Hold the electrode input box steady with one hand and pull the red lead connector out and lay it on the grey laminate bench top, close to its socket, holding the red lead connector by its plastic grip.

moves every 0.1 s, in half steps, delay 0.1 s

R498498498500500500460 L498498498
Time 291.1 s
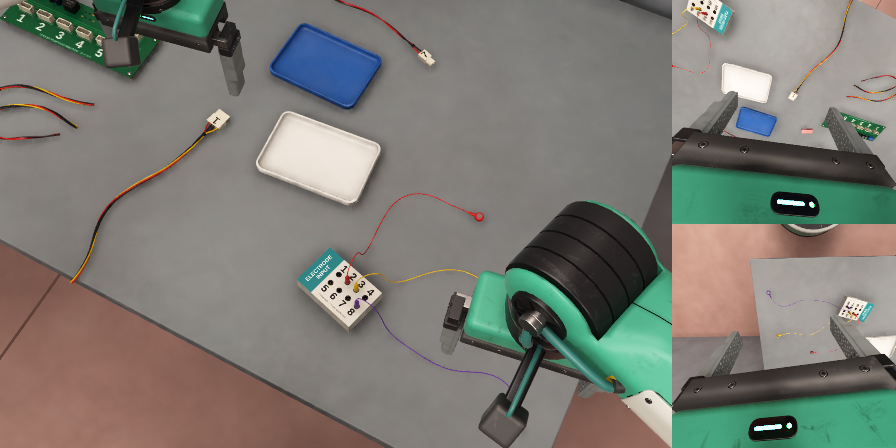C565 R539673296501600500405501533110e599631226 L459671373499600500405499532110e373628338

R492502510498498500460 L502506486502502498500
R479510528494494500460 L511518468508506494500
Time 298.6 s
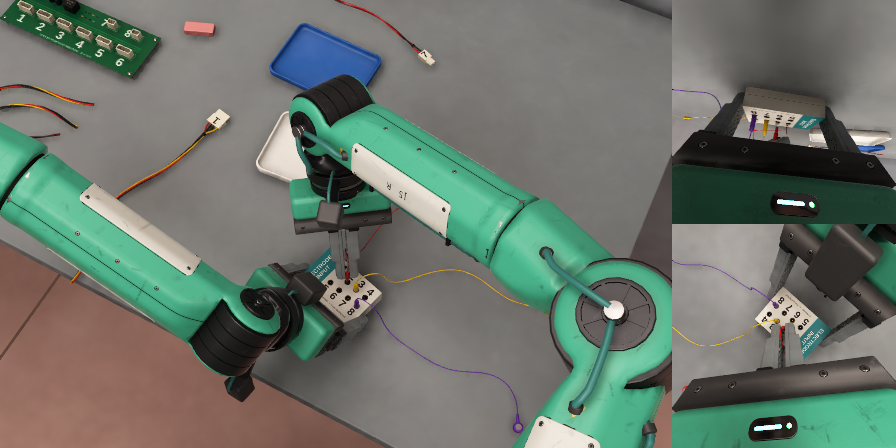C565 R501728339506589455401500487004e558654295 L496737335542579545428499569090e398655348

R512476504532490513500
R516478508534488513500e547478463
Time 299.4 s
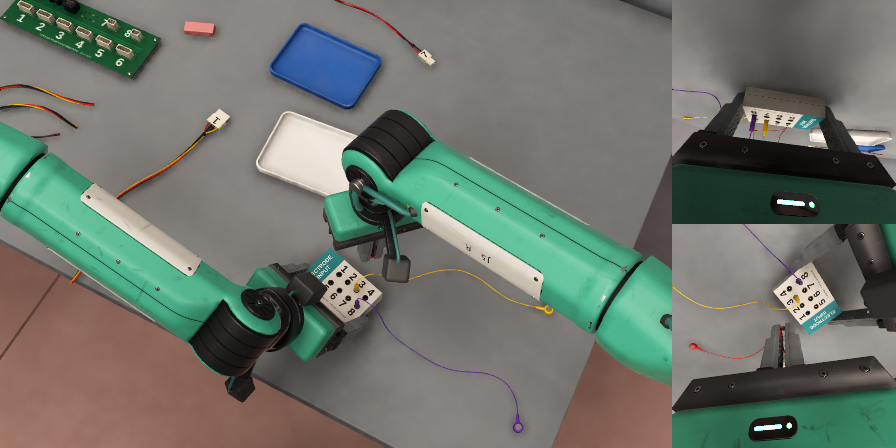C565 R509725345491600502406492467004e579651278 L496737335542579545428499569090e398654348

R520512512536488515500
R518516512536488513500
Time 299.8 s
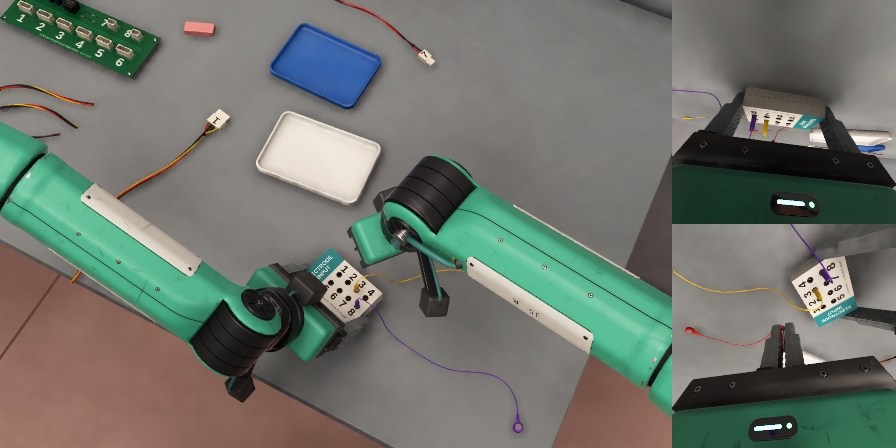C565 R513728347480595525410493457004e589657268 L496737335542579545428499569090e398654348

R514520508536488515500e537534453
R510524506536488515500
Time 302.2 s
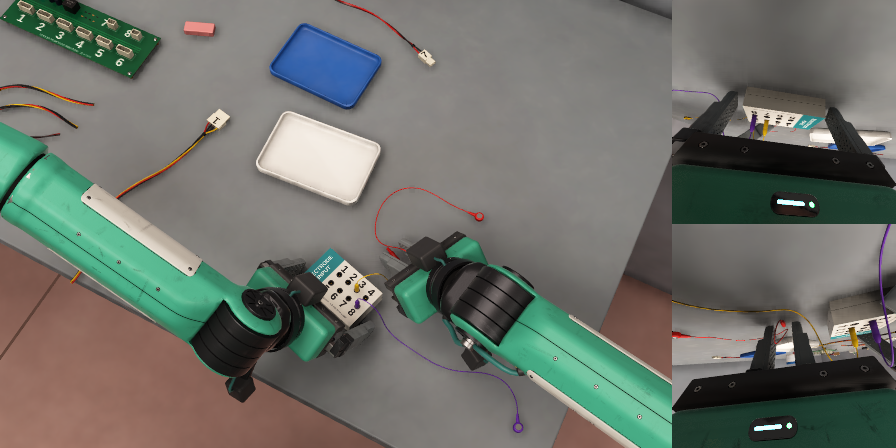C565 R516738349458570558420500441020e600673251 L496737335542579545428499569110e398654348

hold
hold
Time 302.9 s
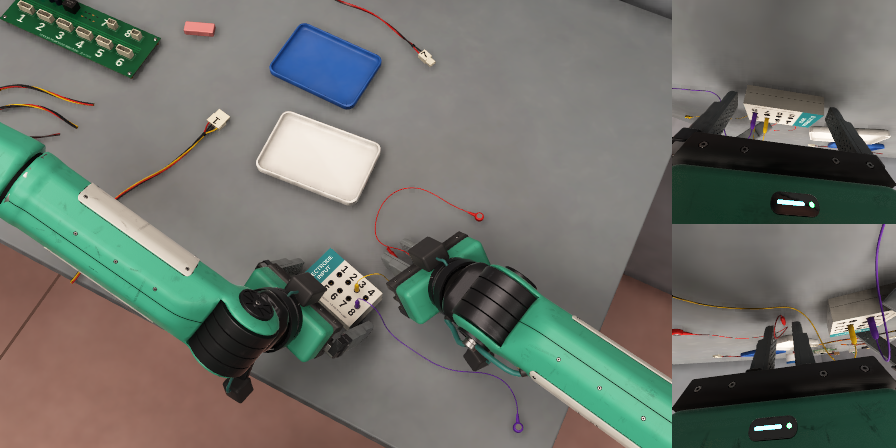C565 R517736348458570558420500441020e601672249 L495735334542579545428499569110e397653348

R506446486 L480458480
R506436486 L477448475
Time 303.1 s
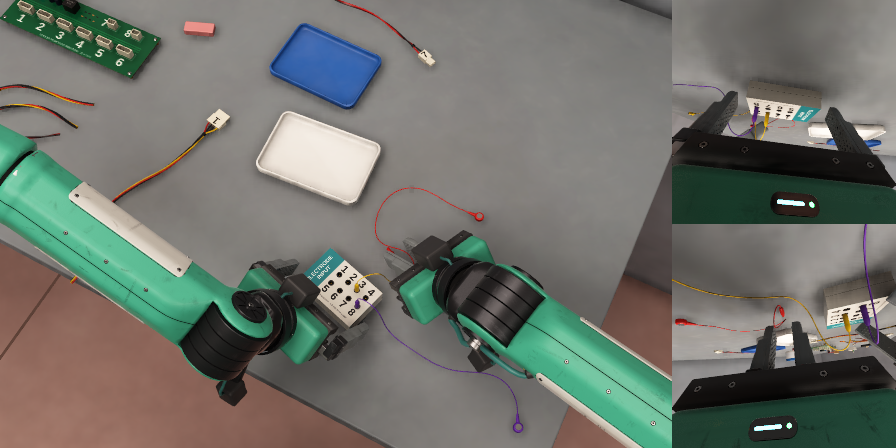C565 R518730347458570558419500441020e602670247 L493731332542579545428499569110e395650347

R506428486e506464480 L475444475
R504426486e504464482 L475442475
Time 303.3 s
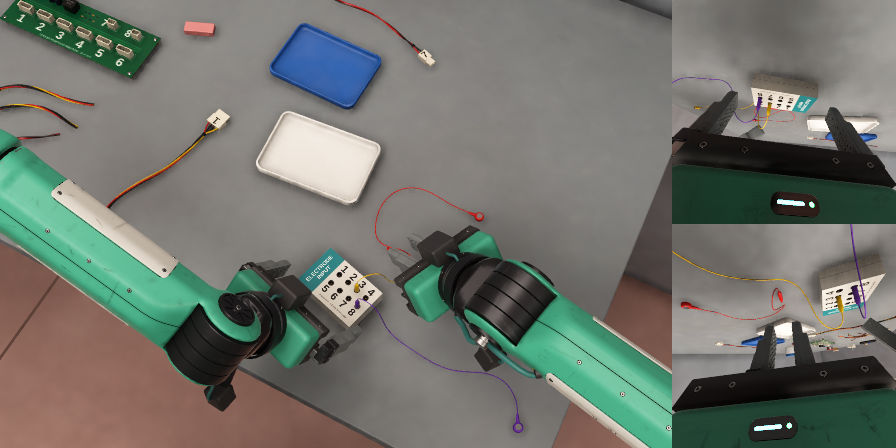C565 R519723346458570558419500441020e602666245 L491725330542579545428499569110e393646346

R504434488e500470488 L478448478
R502450492 L484460482
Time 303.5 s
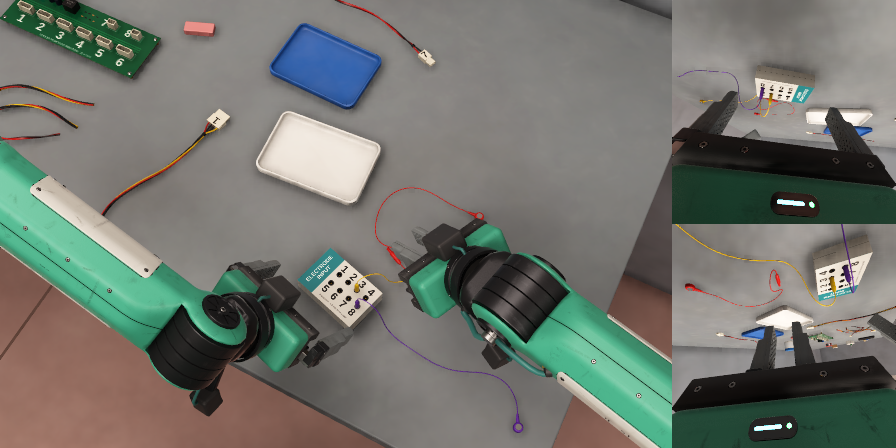C565 R520716344458570558419501441020e603663243 L489720327542579545428499569110e391642345

R500468496 L490472490
R498484498
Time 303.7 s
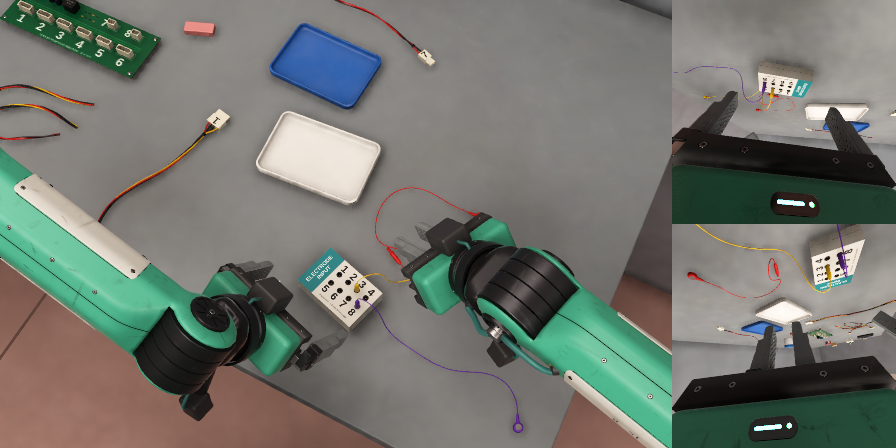C565 R520712344458570558419500441020e603661242 L488717326542579545428499569110e390640344

hold
hold
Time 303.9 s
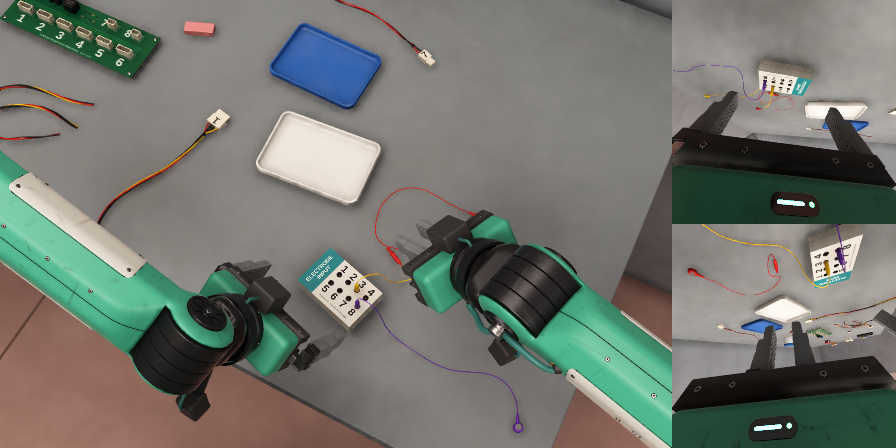C565 R520712344458570558419500441020e603661242 L488716326542579545428499569110e389639344

hold
L498498498
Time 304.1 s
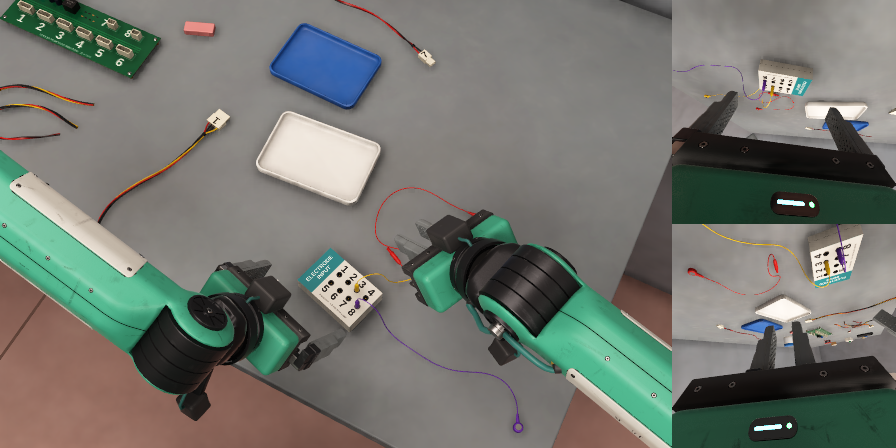C565 R520712344458570558419500441020e603661242 L488716326542579545428499569110e389639344

hold
hold
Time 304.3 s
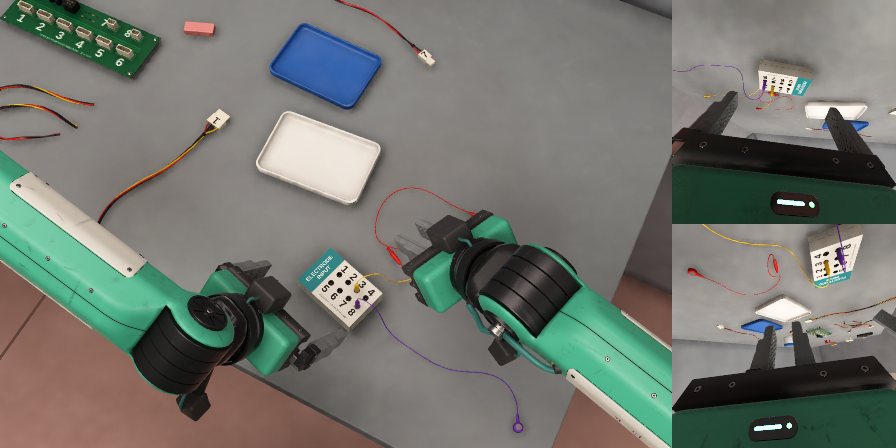C565 R520712344458570558419500441020e603661242 L488716326542579545428499569110e390639344

hold
hold
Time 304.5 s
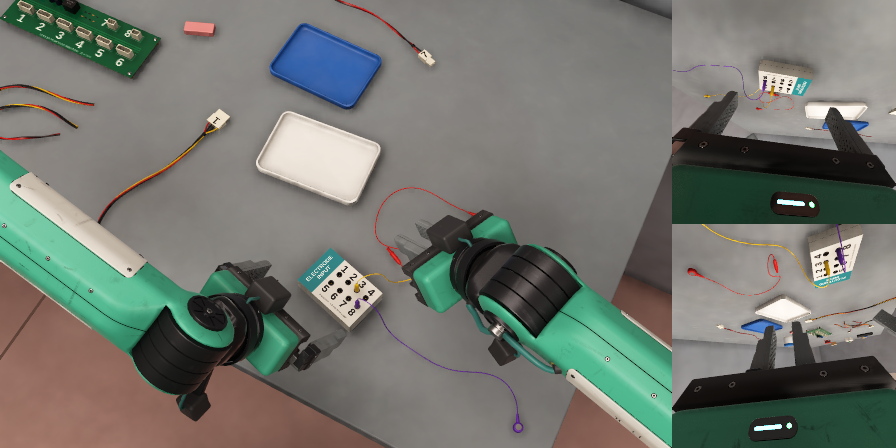C565 R520712344458570558419500441020e603661242 L488716326542579545428499569110e390639344

done
